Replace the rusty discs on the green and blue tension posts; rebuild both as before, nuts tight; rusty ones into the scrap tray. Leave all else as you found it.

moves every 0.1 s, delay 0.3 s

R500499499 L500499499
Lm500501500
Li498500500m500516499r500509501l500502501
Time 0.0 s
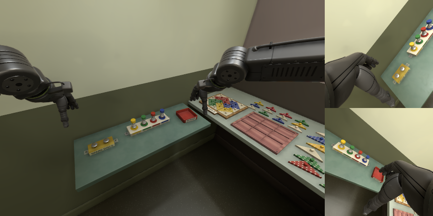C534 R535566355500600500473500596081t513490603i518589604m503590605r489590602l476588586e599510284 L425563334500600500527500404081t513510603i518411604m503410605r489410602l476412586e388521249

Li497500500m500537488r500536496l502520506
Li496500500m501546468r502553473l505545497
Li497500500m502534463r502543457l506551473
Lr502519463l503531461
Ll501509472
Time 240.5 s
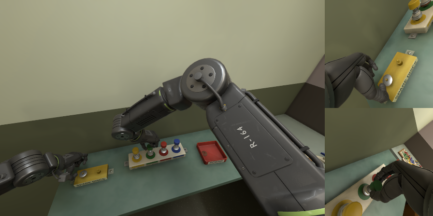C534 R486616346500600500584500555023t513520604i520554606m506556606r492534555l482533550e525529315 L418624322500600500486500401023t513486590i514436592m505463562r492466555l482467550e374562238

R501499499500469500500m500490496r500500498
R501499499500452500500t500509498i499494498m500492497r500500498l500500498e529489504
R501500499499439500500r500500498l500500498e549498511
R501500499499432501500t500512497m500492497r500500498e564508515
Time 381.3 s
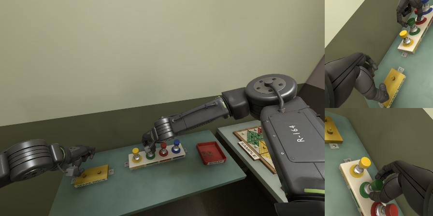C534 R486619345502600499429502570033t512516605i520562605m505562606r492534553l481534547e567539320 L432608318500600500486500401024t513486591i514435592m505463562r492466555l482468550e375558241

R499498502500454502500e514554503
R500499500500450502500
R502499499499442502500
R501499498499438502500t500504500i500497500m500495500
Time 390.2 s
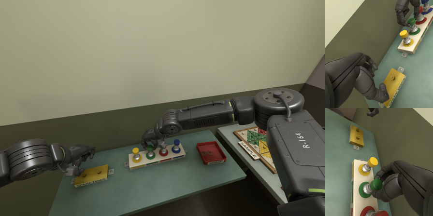C534 R486619345502600499411502546020t509523604i521556605m505556605r492535547l482535543e575548319 L432608318500600500486500401024t513486591i514435592m505463562r492466555l482468550e375558241

R500499501502554500500m499488495e458494509
R501498500502542500500t510520493e463488506
R501499499500488500500e510501498
Rt512521493m499490496
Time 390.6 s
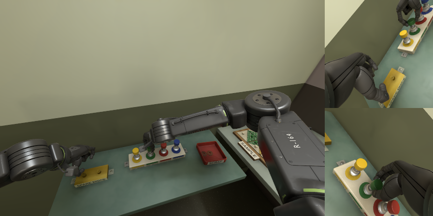C534 R486618345500600499457501590020t509523604i521555605m505556605r492536547l482535542e569550322 L432608318500600500486500401024t513486591i514435592m505463562r492466555l482468550e375558242

hold
L501499499
Rm501492497
R498500498500502500500
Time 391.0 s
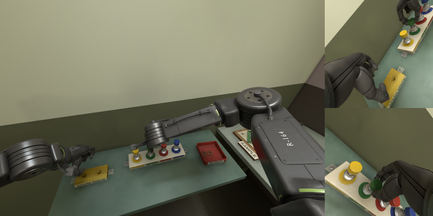C534 R486618346500600499468501595020t511523604i520556605m505555605r492536547l482535542e566549322 L432608318500600500486500401024t513486591i514435592m505463562r492466555l482468550e375557241

R499500499500507500500
R499500500501512500500
R499499500501514500500
R499499500501515500500e487500503
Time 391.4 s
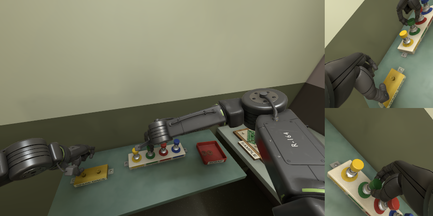C534 R486618346500600499462501592020t513523604i519556605m505554605r492536547l482535542e568549321 L432607318500600500486500401024t513486591i514435592m505463562r492466555l482468550e375557241

R499500500500517500500e482495503
R499500500500518500500e479488502
R499500500500516500500
R499499500500513500500e485492501
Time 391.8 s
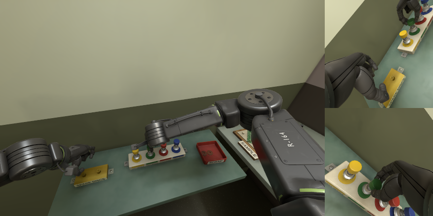C534 R486618346500600500474500597020t511523604i520556605m505554605r492536547l482535542e565550322 L432608318500600500486500401024t513486591i514435592m505463562r492466555l482468550e375557242

R499499500500510500500
R499499500500509500500t513521493e489495501
R500499499500500500500
hold
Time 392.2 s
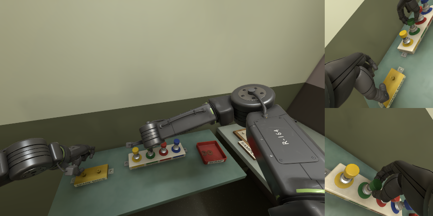C534 R486618346500600500491500600019t509523604i520555605m506554605r492536547l482535542e560547323 L432607318500600500486500401024t513486591i514435592m505463562r492466555l482468550e375557242

hold
hold
hold
Rt513520493m499493497
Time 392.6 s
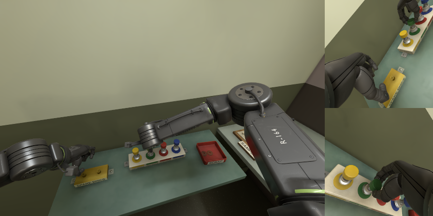C534 R486618346500600500494500600019t509523604i520555605m506554605r492536547l482535542e559546323 L432608318500600500486500401024t513486591i514435592m505463562r492466555l482468550e375558242

Rt507510498i499495499m499497499
Rt500499500i500501500m501500500
Rm501501500
R500500499t501499500i500502500m500502500
Rt501498500i500502500m500502500
Rt501497500i500503500m500503500
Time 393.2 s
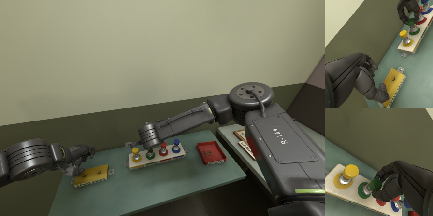C534 R487618346500600500493500600021t508522604i520556605m505554605r492536547l482535542e559546323 L432608318500600500486500401024t513486591i514435592m505463562r492466555l482468550e375558241

Rt503492500i500507500m500508500r500499501l500499501
Rt503493500m500508500r500498505l500498504
Rt503496500r500499504l500499503
Rr500499506l501499505
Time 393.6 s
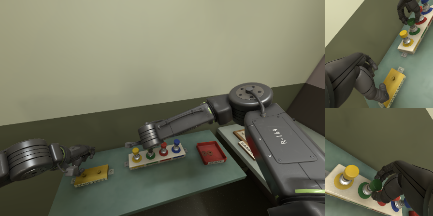C534 R486618346500600500494500600028t509519604i520560605m506558605r492536547l482535542e559546323 L432608318500600500486500401024t513486591i514435592m505463562r492466555l482468550e375558241

R501492499
R501481499r500500504l500500502e500484497
R504470497500498500500l500500501e503468493
R509463493500495500500l500500501e509460489
